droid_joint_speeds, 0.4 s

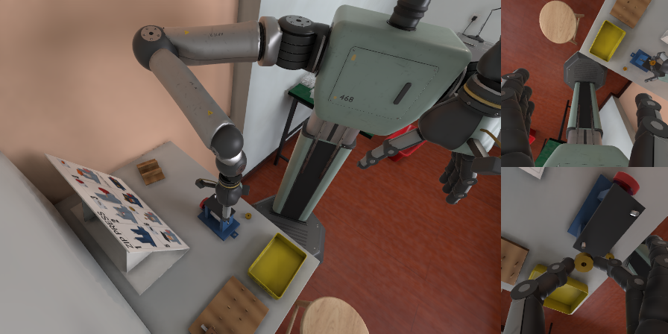R joints 87 64 -109 127 -72 -14 -42, 373 -291 896, 0 1 -100, -97 -23 0, 21, tips 0 -21 145, 23 80 144, 0 17 146, -23 89 140. L joints 137 19 -97 108 -84 45 -91, 409 39 1276, 0 0 -100, 0 -100 0, 126, tips 0 76 145, 23 -74 147, 0 -74 147, -23 -74 147. Torso joints 801. Base. Camera 746 -195 1560, -65 -9 -75, -28 95 13

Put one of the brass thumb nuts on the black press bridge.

[-0.01, 0.02, -0.01, -0.01, 0.01, -0.01, -0.04, 0.95, 0.000, 0.000, 0.000, 0.000, 0.000, 0.000, 0.000, 0.000, 0.000, 0.000, 0.000, 0.000, 0.00, 0.00, 0.00, 0.00, 0.00, 0.00, 0.00, 0.00, 0.000, 0.000, 0.000, 0.000, 0.000, 0.000, 0.000, 0.000, 0.000, 0.000, 0.000, 0.000, 0.000, 0.000, 0.000, 0.000]
